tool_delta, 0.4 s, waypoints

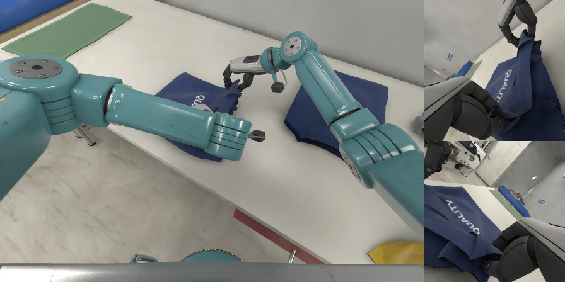R 70 450 490, -19 98 12, -87 -22 45, 6, tips 16 38 123, 21 59 124, 4 59 124. L -33 450 314, -17 98 13, 38 19 -90, 0, tips 15 -42 123, 21 -56 125, 4 -56 124. Base. Head 0 57. Camera 1329, 0 84 54, 100 0 0

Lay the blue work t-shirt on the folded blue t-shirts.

R501486518507502500494t500509497i500492497m500496499 L507514518496510509500t501489496i499509497m500502499 B500500500
